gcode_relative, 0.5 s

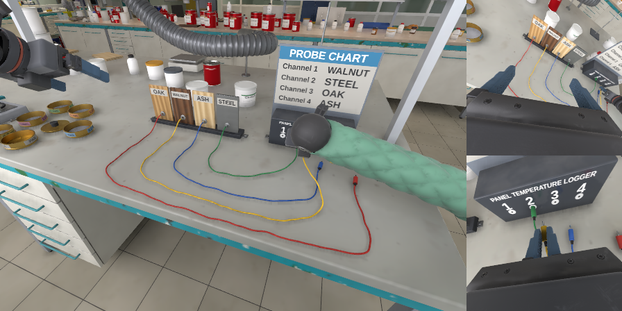R 774 -2 978, 76 -2 -65, -2 -100 0, 11. L 511 508 1213, 81 2 -59, 18 -96 22, 110. Camera 143 31 1376, 77 25 -59, 31 -95 0

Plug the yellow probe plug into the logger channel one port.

T1 G91 G1 X28.6 Y73.1 Z-12.3 A0.0 B-0.2 C-0.4 S0.0
T2 G91 G1 X-0.4 Y-0.1 Z0.1 A-0.1 B0.1 C0.0 S110.0
